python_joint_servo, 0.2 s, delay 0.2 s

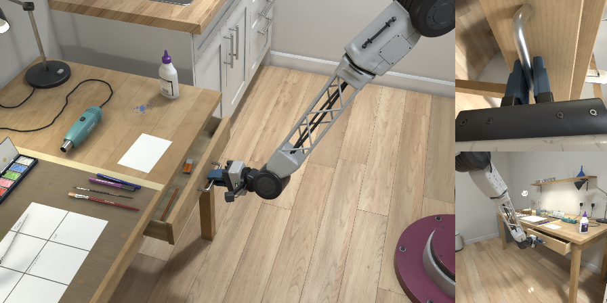R joints -31 24 57 70 40 -50 70, 915 425 33, 97 -1 -26, 26 0 97, 10. Camera 508 1448 1148, 25 -70 -68, -95 -33 -1
arm.servo_j([-0.538, 0.418, 0.990, 1.215, 0.706, -0.881, 1.228])
arm.gripper.move(0.010)

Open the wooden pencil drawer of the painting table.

arm.servo_j([-0.599, 0.317, 1.052, 1.332, 0.736, -0.955, 1.270])
arm.gripper.move(0.000)
